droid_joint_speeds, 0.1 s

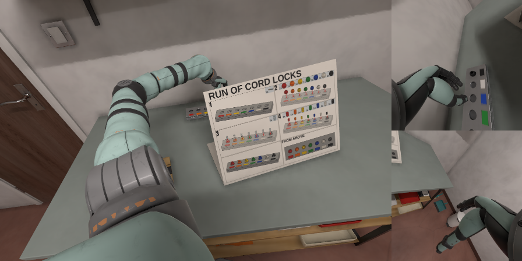R joints 108 83 -68 133 -127 100 -134, 429 -184 278, 0 0 -100, 100 0 0, 81, tips 13 -10 103, 18 89 104, 3 90 105. L joints 12 88 -7 73 103 -56 16, 477 645 81, 0 -1 -100, -97 -25 0, 20, tips 13 -23 105, 20 -56 106, 6 -55 105. Torso joints 225. Base. Head 62 39. Camera 111 79 514, 26 68 -68, 88 -46 -13

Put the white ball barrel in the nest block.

[0.01, -0.02, 0.00, 0.00, -0.01, 0.02, 0.01, 0.00, 0.000, 0.000, 0.000, 0.000, 0.000, 0.000, 0.000, 0.000, 0.000, 0.01, -0.01, 0.00, -0.03, 0.01, -0.01, -0.03, 0.75, 0.000, 0.000, 0.000, 0.000, 0.000, 0.000, 0.000, 0.000, 0.000, 0.000, -0.042, -0.064, 0.42, 0.00, 0.00]
